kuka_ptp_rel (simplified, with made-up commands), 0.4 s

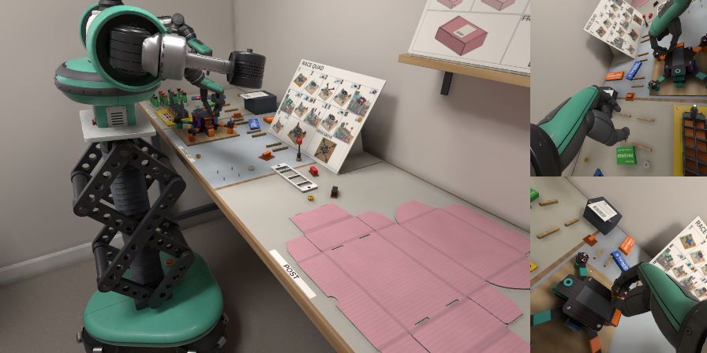R joints 81 12 -97 122 38 -98 103, 325 89 94, 0 1 -100, 100 10 0, 6, tips 14 36 124, 24 59 125, 6 55 124, -10 42 56, -22 42 51. L joints 101 101 -94 118 112 -62 -39, 382 354 185, 0 0 -100, -63 77 0, 21, tips 15 -22 125, 15 -72 125, 6 -43 74, -10 -40 66, -22 -39 60. Torso joints 298. Base. Camera -97 -1147 494, 41 78 -47, 89 -46 -1

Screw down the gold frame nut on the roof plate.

R: PTP_REL {A1 -0.26, A2 -3.97, A3 0.51, A4 -3.55, A5 2.96, A6 -6.44, A7 9.72}
R: GRIP(0.0)
L: PTP_REL {A1 0.08, A2 -0.01, A3 0.10, A4 -0.01, A5 0.03, A6 -0.13, A7 0.06}
L: GRIP(21.4)
SET_torso({t1 -0.8})
